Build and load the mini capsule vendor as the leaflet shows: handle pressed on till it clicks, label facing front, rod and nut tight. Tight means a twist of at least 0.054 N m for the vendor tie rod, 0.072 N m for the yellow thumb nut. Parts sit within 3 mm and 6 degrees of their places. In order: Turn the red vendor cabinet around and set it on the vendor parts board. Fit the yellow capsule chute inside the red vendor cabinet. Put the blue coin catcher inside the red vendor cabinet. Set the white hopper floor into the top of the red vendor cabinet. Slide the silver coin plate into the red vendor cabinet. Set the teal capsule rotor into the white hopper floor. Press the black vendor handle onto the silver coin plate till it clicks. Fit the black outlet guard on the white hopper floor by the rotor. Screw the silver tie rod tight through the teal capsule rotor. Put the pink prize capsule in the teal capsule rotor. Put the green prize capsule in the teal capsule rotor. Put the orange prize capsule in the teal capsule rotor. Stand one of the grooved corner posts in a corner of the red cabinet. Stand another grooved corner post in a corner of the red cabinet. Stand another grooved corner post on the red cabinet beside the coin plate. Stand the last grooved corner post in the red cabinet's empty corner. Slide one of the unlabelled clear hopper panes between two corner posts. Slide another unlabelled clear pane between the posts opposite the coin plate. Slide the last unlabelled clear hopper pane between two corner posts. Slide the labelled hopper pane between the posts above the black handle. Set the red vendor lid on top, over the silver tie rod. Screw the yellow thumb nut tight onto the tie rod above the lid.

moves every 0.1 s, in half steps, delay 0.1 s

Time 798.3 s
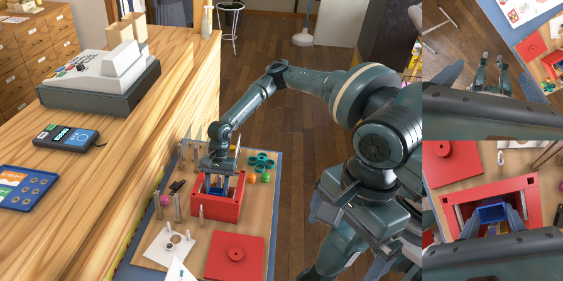C538 R511701436496595469403503522049e564622501 L555611325499600500457500590110e607578274

R501506496507500504500
R499502498502500501500
R499500498
hold
R499500498500500500515
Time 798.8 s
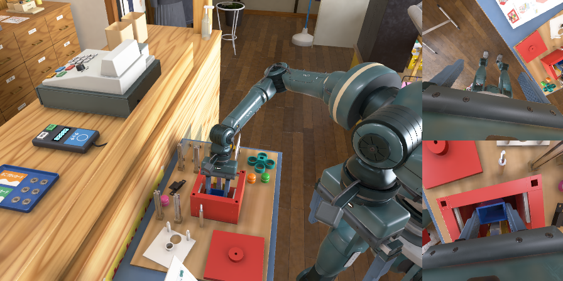C538 R511702435494596474403500522049e564625500 L555611325499600500457500591110e607578274

R500500500500500500509
hold
hold
R500496500
R500476500
